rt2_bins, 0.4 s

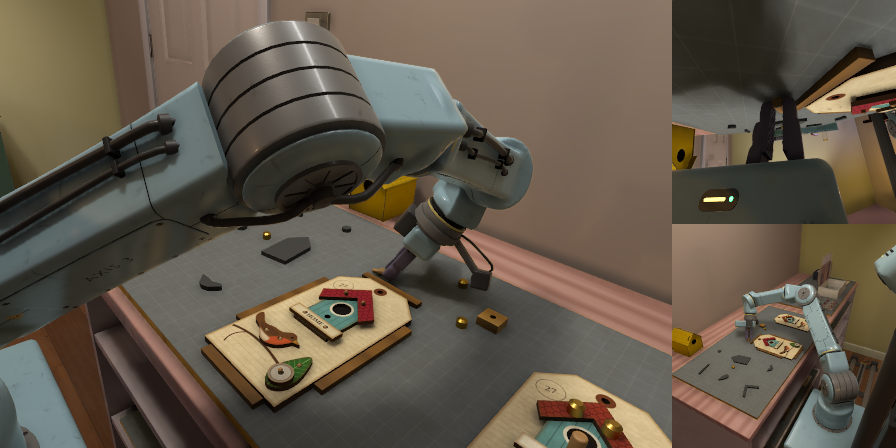R 576 -145 29, -24 46 -85, -89 -46 0, 10. Base. Camera 132 -457 332, 65 64 -40, 72 -69 7

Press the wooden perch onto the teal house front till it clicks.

0 124 127 149 117 122 118 255 128 128 128
